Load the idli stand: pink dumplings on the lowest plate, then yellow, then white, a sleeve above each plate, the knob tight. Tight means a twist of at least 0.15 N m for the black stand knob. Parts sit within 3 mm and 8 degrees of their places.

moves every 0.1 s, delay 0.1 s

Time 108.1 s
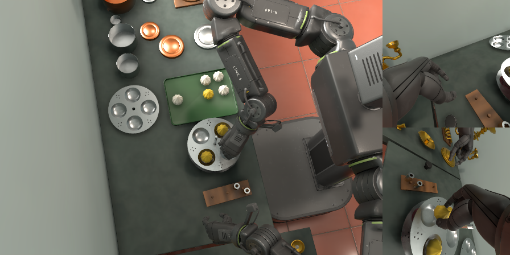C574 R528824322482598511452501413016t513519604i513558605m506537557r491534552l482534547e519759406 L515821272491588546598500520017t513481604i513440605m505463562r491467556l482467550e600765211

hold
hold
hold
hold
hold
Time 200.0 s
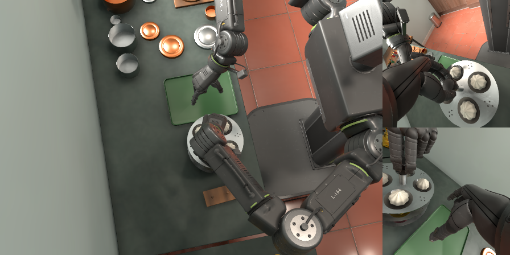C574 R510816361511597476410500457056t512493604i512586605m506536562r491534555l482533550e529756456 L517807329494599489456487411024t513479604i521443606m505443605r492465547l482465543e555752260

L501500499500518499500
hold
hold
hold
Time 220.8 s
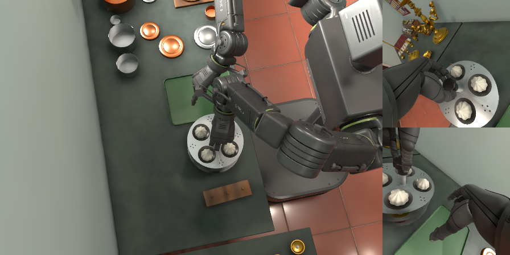C574 R510816361511597476410500457056t512493604i512586605m506536562r491534555l482533550e529756456 L517807329502599512516488598027t513481605i520442606m505441606r491466556l482467550e557718298

Lt501489497i499507498m500504498r500500498l500500499
Lt502482495i499511497m500508497l501500498
L502499500t502480494i498512497m500510497r500500497
L502499500500501500500i498513497l501499498
L501499500500510500500r500500498l501500498
L501500500500523500500r500500498l500500498
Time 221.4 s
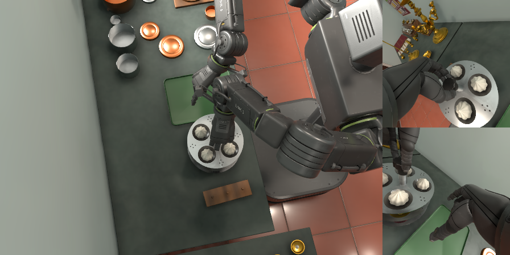C574 R510816361511597476410500457056t512493604i512586605m506536562r491534555l482533550e529756456 L517807329502599512517488598024t513479604i520442606m506442605r492466553l483467547e557718298

L501500500500541500500i498513496r500500498l500500498e509496482
L501500500500556500500e510502466
L501500500500566500500r500500498l500500498e510509451
L501500500501571500500
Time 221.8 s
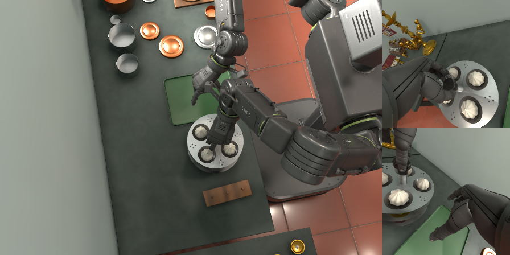C574 R510816362511597476410500457056t512493604i512586605m506536562r491534555l482533550e529756456 L517807329507599509558488581024t513479604i520443606m506442605r492466550l482467545e560718289

L501500500501572500500e515516443
L502500501500573500500t501480494r500499498l500499499
L502500501500573501500e515532441
L502500501500573501500
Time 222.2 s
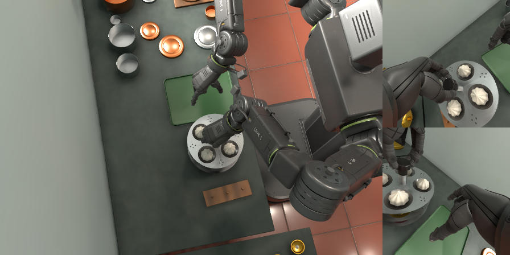C574 R510816361511597476410500457056t512493604i512586605m506536562r491534555l482533550e529756456 L517807329513599501598487515024t513479604i520443606m506442605r492466548l482466543e565723271

L502500500501573501500
L502500499501573500500
L502500499501573500500
L502500499501573500500
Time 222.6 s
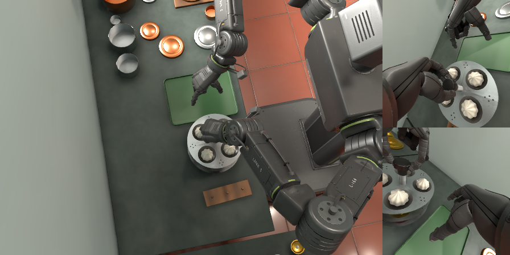C574 R510816361511597476410500457056t512493604i512586605m506536562r491534555l482533550e529756456 L517807329510599491578486439024t512479604i520443606m506442605r492465548l482466543e567736257

L501500499502573500500
L502500499502574500500e477545499
L502500499502574499500e472535511
L502500499502573499500e470522521
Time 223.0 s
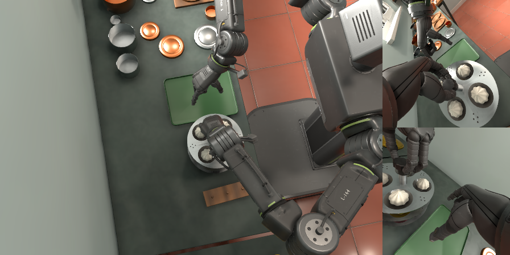C574 R510816361511597476410500457056t512493604i512586605m506536562r491534555l482533550e529756456 L517807329502599486520486403024t513479604i520442606m506442605r492465548l482466543e563747254

L502500499502564498500
L502500499501552499500e477501525
L501500499501534499500
hold
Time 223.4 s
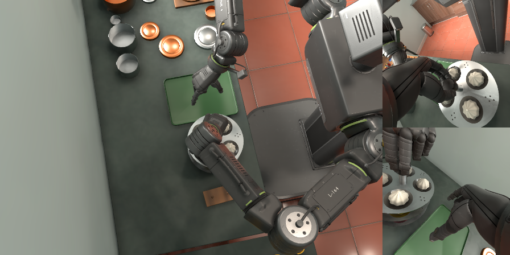C574 R510816361511597476410500457056t512493604i512586605m506536562r491534555l482533550e529756456 L517807329493599490446488417024t513479604i520442606m506442605r492465548l482466543e554752262

L501500500
hold
hold
hold
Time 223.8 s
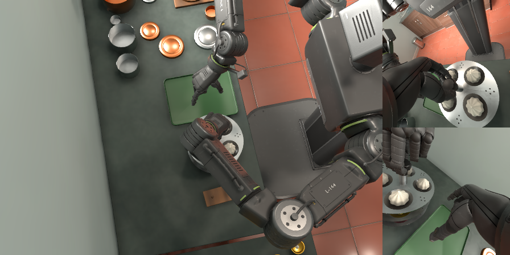C574 R510816361511597476410500457056t512493604i512586605m506536562r491534555l482533550e529756456 L517807329493599491438489423024t513479604i520442606m506442605r492465548l482466543e553752263

L501500500499499500500t501489497i499507498m499505498r500499500l500499500
L501500500499496500500t500499500i500501500m500501500r500500499l500499500
L501500500500487500500t500501500i500499500m500499500r500501500l500501500e505496496
L500500500500474500500t500501500i500498500m501498500r500501500l500501500
L500500499500457500500t500501500i500498500m500498500
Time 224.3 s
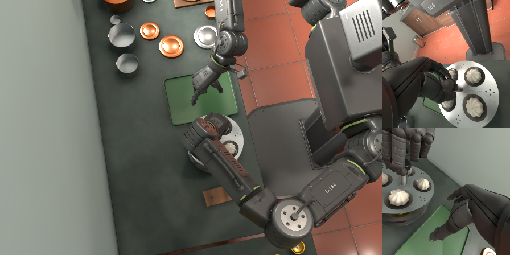C574 R510816361511597476410500457056t512493604i512586605m506536562r491534555l482533550e529756456 L517807329493599490444488418027t513481605i521441606m505441605r492466547l482466543e554751262

L500500500500442500500t500502500i500497500m500498500e526480481
L501499500500433500500t500506500i499494500m500494500r500500503l501500501
L501498500501428501500m500495500r500501503l501501504
L501498500501428501500m500497500r500500505
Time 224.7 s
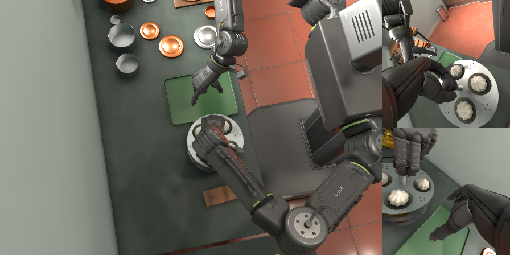C574 R510816361511597476410500457056t512493604i512586605m506536562r491534555l482533550e529756456 L516808329500599487502487401036t512484605i520436606m506436605r492466549l482466544e563743257

L501498501502429501500t500501500i500500499m499500500r500500504e522446517
L501498501502430500500i500501500m500501500r500500503l500500501e516444530
L501498501502431500500l500500501e507460528
L501498500501431500500r500500502l500500501e495486518
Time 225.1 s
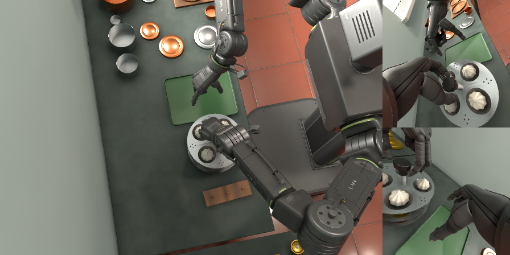C574 R510816361511597476410500457056t512493604i512586605m506536562r491534555l482533550e529756456 L517808329509599491572487432039t512487605i520435605m505435605r492466554l482467547e569727263

L500498500501428501500l500500501e484502514
L499498499500426502500l500500501
L498498499500425503500l500500501
L500498500499425502500l500500502e478483551
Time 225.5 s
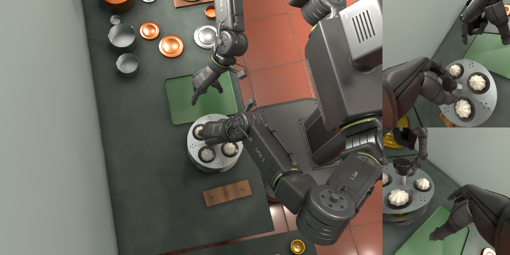C574 R510816361511597477410500457056t512493604i512586605m506536562r491534555l482533550e529756456 L517807329514599501599486503039t512487605i520435606m506435605r492466555l482467549e563725270

L501498500499426501500e481481558
L502498500499433501500e488479559
L502499500499445501500t500499500i500502500m500501500
L502499500499462500500t500495500i500506500m500505500
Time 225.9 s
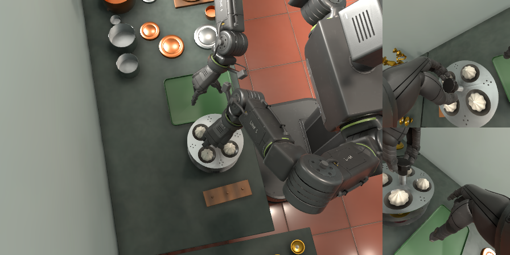C574 R510816362511597476410500457056t512493604i512586605m506536562r491534555l482533550e529756456 L517807329508599509568488572039t512487605i520435606m506435605r492466555l482467550e559719287

Li500506500
Lt500495500i500506500m500505500
L502500499500497500500t500496500i500502500m500505500
Lt500496500m500505500
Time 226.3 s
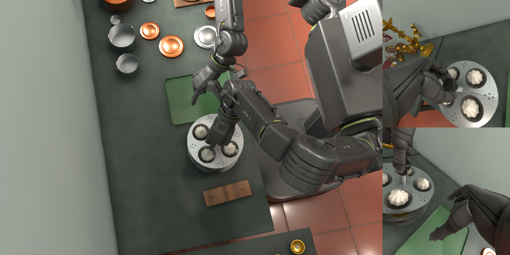C574 R510816361511597476410500457056t512493604i512586605m506536562r491534555l482533550e529756456 L517807329506599510548488587028t513481605i520441606m506440605r492466555l482467550e558719291

Lt500499499i500503499m500501499
Lt501485496i499510497m499507497r500500499l501500499
Lt503473490i498517495m499514494r500500497l501500498
Lt504467486i497520494m499517493
Ll501500498
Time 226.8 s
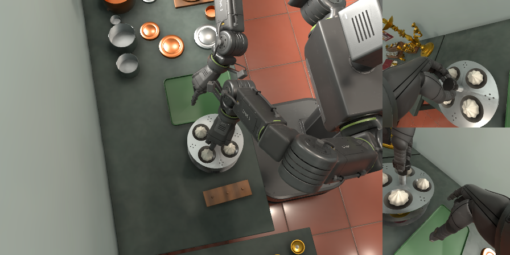C574 R510816361511597476410500457056t512493604i512586605m506536562r491534555l482533550e529756456 L517807329506599510548488587023t513478604i520443605m505442605r492466554l482467549e558719291

L501500500500507500500t503468486i497519493r500500498l500500498e502498499
L501500500500516500500r500500498l500500498
L501501499500530500500r500500498l500500498
L501501500500543500500
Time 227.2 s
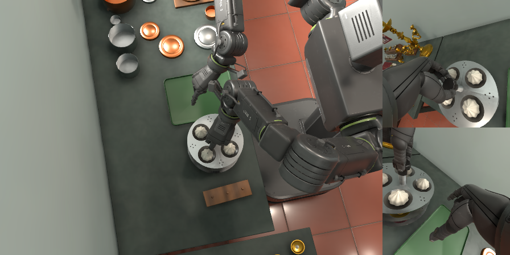C574 R510816361511597476410500457056t512493604i512586605m506536562r491534555l482533550e529756456 L516807329507599510556488582023t513478604i519443605m505442605r492466551l482467546e559718289

L501502500500553500500r500500498l500500498e511505465
L501502500500558500500
L502502500500559500500
L502502500500560500500r499499499l500499499e512526448
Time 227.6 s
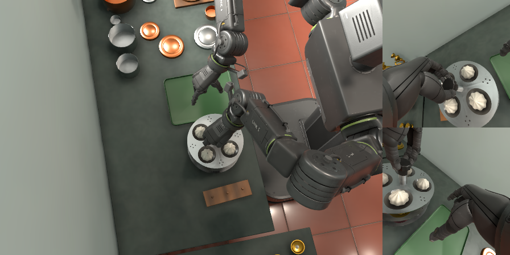C574 R510816361511597476410500457056t512493604i512586605m506536562r491534555l482533550e529756456 L517807329511599504591488539023t513478604i519443605m505443605r492467549l482467544e563720277

L502502500501560500500
L502502499501560500500
L502502499500560500500t502468486r500499499l500499499
L502502500500560500500
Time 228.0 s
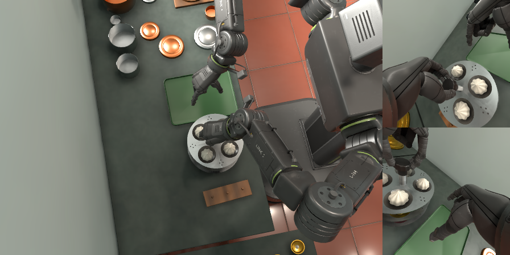C574 R510816361511597476410500457056t512493604i512586605m506536562r491534555l482533550e529756456 L517807329512599497596487475023t513478604i519443605m504443605r491466548l482466544e567729263

L501502500501560501500
L501502499501560500500
L501502499501560500500e490541483
L501502499501561500500
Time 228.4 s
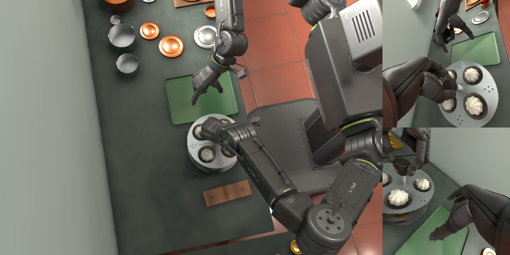C574 R510816361511597476410500457056t512493604i512586605m506536562r491534555l482533550e529756456 L517807329508599489561487422023t513478604i519443605m504443604r492465548l482465543e566740255

L501502499501561500500
L502502499501561500500e477533506
L502502499501561499500e475523514
L502501499501561499500
